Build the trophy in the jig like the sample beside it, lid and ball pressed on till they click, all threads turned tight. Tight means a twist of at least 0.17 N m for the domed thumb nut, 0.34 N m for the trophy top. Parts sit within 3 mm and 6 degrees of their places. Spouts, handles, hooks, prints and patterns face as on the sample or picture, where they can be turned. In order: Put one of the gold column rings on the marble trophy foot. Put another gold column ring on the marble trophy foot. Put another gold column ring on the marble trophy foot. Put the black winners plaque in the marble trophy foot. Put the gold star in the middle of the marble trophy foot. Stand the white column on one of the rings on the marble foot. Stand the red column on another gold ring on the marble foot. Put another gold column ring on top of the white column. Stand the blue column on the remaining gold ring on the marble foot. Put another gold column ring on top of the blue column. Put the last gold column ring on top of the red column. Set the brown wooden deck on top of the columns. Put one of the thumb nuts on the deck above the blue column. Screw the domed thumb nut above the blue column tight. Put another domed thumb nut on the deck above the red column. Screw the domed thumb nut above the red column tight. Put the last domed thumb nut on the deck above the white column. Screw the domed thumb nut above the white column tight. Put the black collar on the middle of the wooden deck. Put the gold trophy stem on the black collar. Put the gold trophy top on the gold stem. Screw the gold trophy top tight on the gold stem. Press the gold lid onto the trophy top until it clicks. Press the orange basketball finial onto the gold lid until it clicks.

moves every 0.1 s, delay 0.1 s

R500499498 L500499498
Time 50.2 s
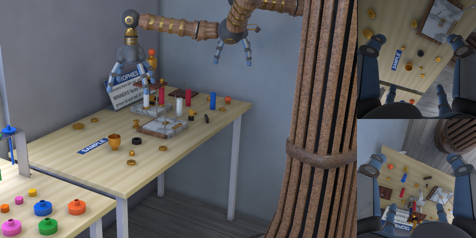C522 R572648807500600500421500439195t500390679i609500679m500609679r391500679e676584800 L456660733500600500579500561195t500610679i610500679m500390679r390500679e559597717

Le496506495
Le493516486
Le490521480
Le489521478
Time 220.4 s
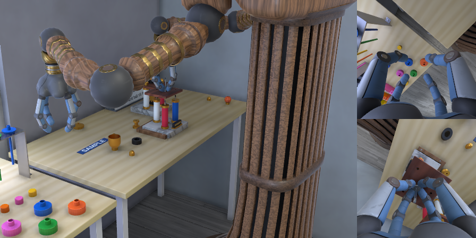C522 R492673760510599493434512574015t500483677i518500677m500518677r483500678e577606814 L407657612500600500563500578069t500545679i544500679m500456679r456500679e466596526

hold
hold
hold
hold
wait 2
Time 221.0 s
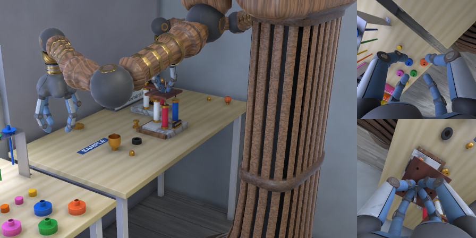C522 R492673761510599493433511574015t500483677i518500677m500518677r483500678e578606814 L407657612500600500563500578069t500545679i544500679m500456679r456500679e466596526

hold
hold
R502499501
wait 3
R501500499
R501501499501499501500
R502503500501498502500
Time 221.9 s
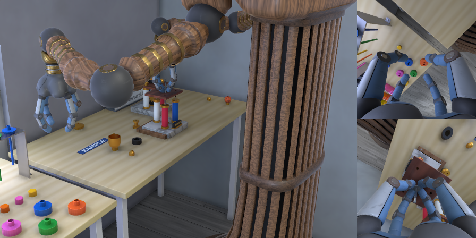C522 R492673761510599494433511574015t500483677i518500677m500518677r483500678e578606814 L407657612500600500563500578069t500545679i544500679m500456679r456500679e466596526

R502504500501498502500
R502504499501498502500
R502504499
R502504500
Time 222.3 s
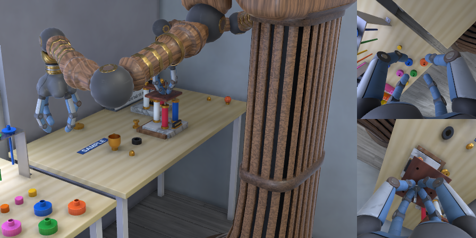C522 R492676761507600495431508572015t500483677i518500677m500518677r483500678e579607814 L407657612500600500563500578069t500545679i544500679m500456679r456500679e466596526

R501504500
R501502500
hold
hold
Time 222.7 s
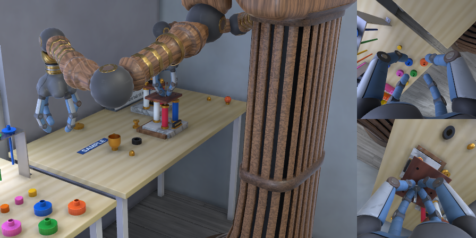C522 R492677761507600495431508572015t500483677i518500677m500518677r483500678e579608813 L407657612500600500563500578069t500545679i544500679m500456679r456500679e466596526

R502502500
R502506500
R501508500
R501509500
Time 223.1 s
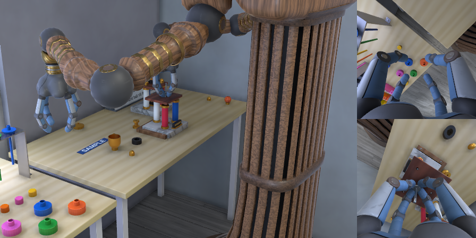C522 R492680761507600495431508572015t500483677i518500677m500518677r483501678e579609813 L407657612500600500563500578069t500545679i544500679m500456679r456500679e466596526

R501505500
hold
hold
R502500500t500515491i477498486m500476485r525499484
Rt500505497i492499496m500492496r509500495
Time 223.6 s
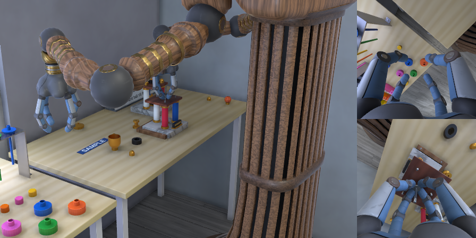C522 R492681761507600495431508572016t500482677i518500678m500518677r483500678e579610813 L407657612500600500563500578069t500545679i544500679m500456679r456500679e466596526

Rt500499500i501500500m500501500r499500500
Rt500499500i501500500m500501500r499500500
R501499500t500499500i501500500m500502500r499500500
R501498500t500498500i502500500m500502500r498500500
R501493500t500497499i503500499m500503499r497500499
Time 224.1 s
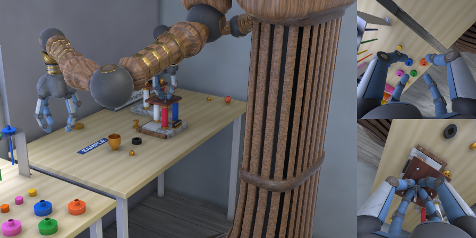C522 R492681761507600495431508572022t500480678i521500678m500521678r480500679e579610813 L407657612500600500563500578069t500545679i544500679m500456679r456500679e466596526

R502486500e496491502
R501473499500499500500t500498500i503500500m500502500r497500500e493483504
R500462498500498500500t500498501i502500501m500502501r497500501e492480505
R499461493500494500500t500498501i502500501e488480503
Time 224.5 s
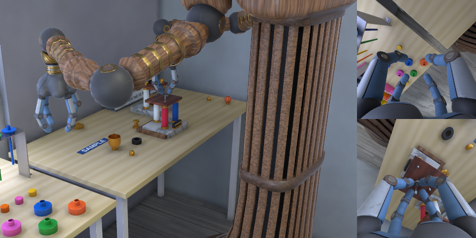C522 R492670760507600496430508571027t500477678i524500678m500523677r477500678e578604815 L407657612500600500563500578069t500545679i544500679m500456679r456500679e466596526

R496467488500489500500t500498501m500502501r498500501e483482501
R492480482500483500500e476486497
R489491476500478501500i501500501
R487496471500474501500m500501501
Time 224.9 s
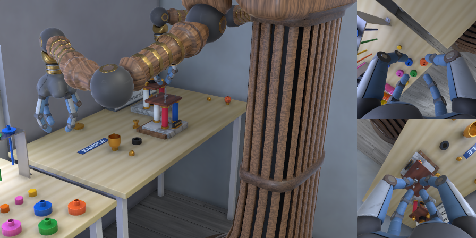C522 R488661753507600498415507552030t500475678i525500678m500525678r475500679e569598814 L407657612500600500563500578069t500545679i544500679m500456679r456500679e466595526

R486499467500471501500
R486500466500469501500e465494487
R486499466500469502500e465493485
R485499466500469502500e467493485
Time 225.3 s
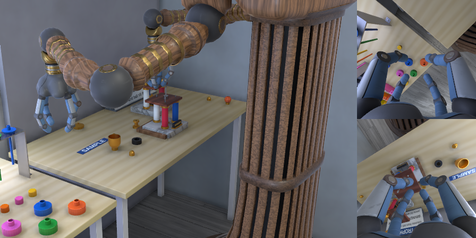C522 R481660738506600501401506508031t500475678i526500679m500526679r475500679e554595808 L407657612500600500563500578069t500545679i544500679m500456679r456500679e466595526

R486500466499469502500e467493483
R486499466499469501500
R486499466499469501500
R485499466499470502500
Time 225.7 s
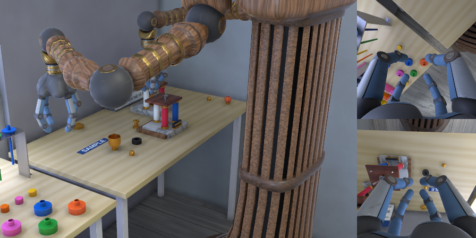C522 R474660723504600503408504461031t500475678i526500679m500526679r475500679e540592800 L407657612500600500563500578069t500545679i544500679m500456679r456500679e466596526

R485499467499470502500
R486499467499469501500e472492479
R486499466499469501500
R485499466498469501500
